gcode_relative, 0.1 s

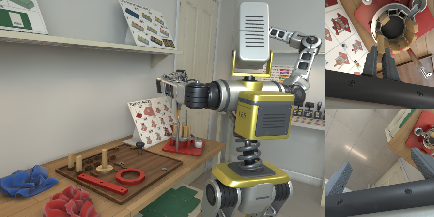R 378 -244 518, 0 0 -100, 0 100 0, 110. L 579 107 241, -1 0 -100, -100 -7 1, 11. Base. Camera -788 583 522, 95 -26 -20, -26 -97 4

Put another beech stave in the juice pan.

T2 G91 G1 X0.9 Y-3.1 Z-1.8 A-0.1 B0.0 C-0.2 S0.0
